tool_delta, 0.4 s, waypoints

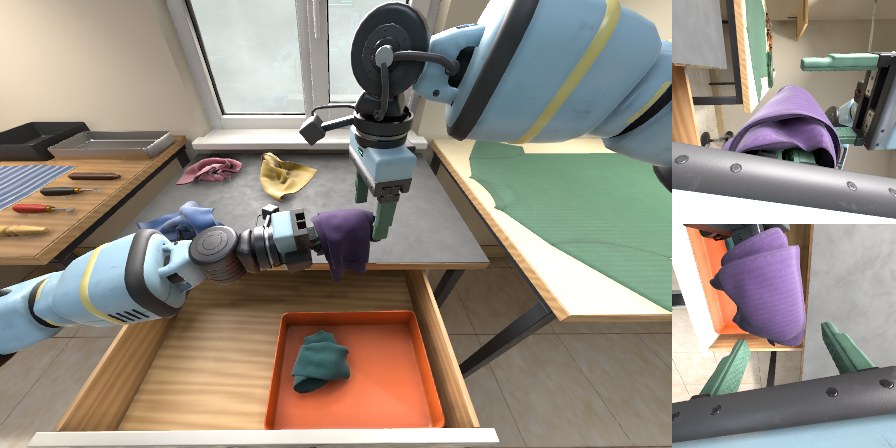R 55 234 279, 0 100 0, -23 0 97, 81. L 26 266 268, 97 -3 23, 3 -97 -24, 6. Base. Head 0 43. Camera 610, 0 68 73, 100 0 0

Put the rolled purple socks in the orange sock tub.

R501500533500500499501 L500501500500500500501 B500500500
